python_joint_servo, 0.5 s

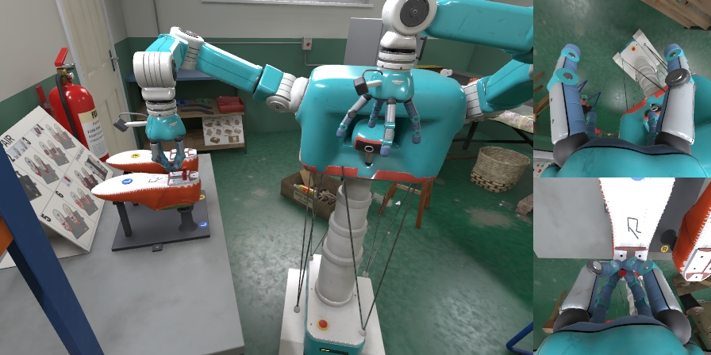R joints -42 115 47 101 -68 86 38, 360 -505 215, 0 0 -100, -93 36 0, 4, tips 0 -8 122, 8 0 123, 0 9 123, -9 0 122. L joints 121 23 -70 82 -62 97 -2, 351 -56 326, 0 0 -100, 0 -100 0, 126, tips 0 73 123, 73 0 123, 0 -73 123, -73 0 123. Torso joints 413. Base. Camera 911 -198 535, -85 -12 -51, -16 99 2
right.servo_j([-0.736, 2.009, 0.821, 1.767, -1.181, 1.510, 0.664])
right.gripper.move(0.004)
right.move_thumb(0.000, -0.008, 0.122)
right.move_index(0.008, 0.000, 0.123)
right.move_middle(0.000, 0.009, 0.123)
right.move_ring(-0.009, 0.000, 0.122)
left.servo_j([2.107, 0.401, -1.222, 1.430, -1.074, 1.692, -0.032])
left.gripper.move(0.126)
left.move_thumb(0.000, 0.073, 0.123)
left.move_index(0.073, 0.000, 0.123)
left.move_middle(0.000, -0.073, 0.123)
left.move_ring(-0.073, 0.000, 0.123)
torso.move(0.413)
base.move(0.000, 0.000, 0.000)

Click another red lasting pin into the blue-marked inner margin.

right.servo_j([-0.749, 2.015, 0.806, 1.775, -1.184, 1.478, 0.667])
right.gripper.move(0.000)
right.move_thumb(0.000, 0.018, 0.100)
right.move_index(-0.027, 0.000, 0.087)
right.move_middle(0.000, -0.028, 0.086)
right.move_ring(0.027, 0.000, 0.087)
